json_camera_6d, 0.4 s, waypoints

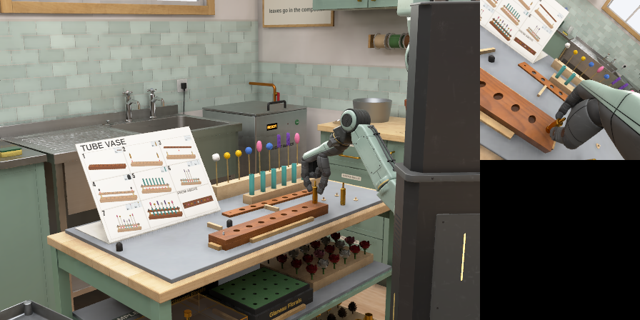R 238 88 1866, -2 97 22, -70 -17 69, 10, tips 19 35 148, 22 73 150, 8 54 84, -13 50 75. Base. Camera 592, -1 -98 -22
{"arm": {"position": [0.238, 0.088, 1.866], "rotation": [-0.709, 0.140, -0.691, -0.705, -0.174, 0.688], "gripper": 0.010, "thumb": [0.019, 0.035, 0.148], "index": [0.022, 0.073, 0.150], "middle": [0.008, 0.054, 0.084], "ring": [-0.013, 0.050, 0.075]}, "base": [0.000, 0.000, 0.000]}

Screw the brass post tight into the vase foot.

{"arm": {"position": [0.239, 0.088, 1.866], "rotation": [-0.709, 0.140, -0.691, -0.705, -0.174, 0.688], "gripper": 0.000, "thumb": [0.007, 0.045, 0.148], "index": [0.035, 0.063, 0.149], "middle": [0.008, 0.054, 0.083], "ring": [-0.013, 0.050, 0.074]}, "base": [0.000, 0.000, 0.001]}
